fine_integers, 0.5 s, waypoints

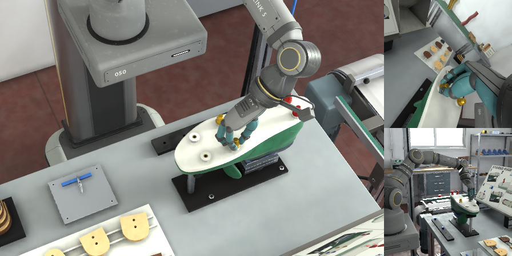R 530 60 198, 0 0 -100, -7 -100 0, 8, tips 12 28 105, 20 46 105, 6 50 106. Base. Camera 1105 -370 1223, -51 29 -81, 44 90 5
53037,6033,19836,-31394,1133,-41,775,1224,2763,10460,2023,4585,10534,560,5012,10570,0,0,0

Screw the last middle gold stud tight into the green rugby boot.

52988,6103,19791,-31336,2174,-61,0,1241,2885,10401,2024,4613,10555,564,4930,10528,36,3,1
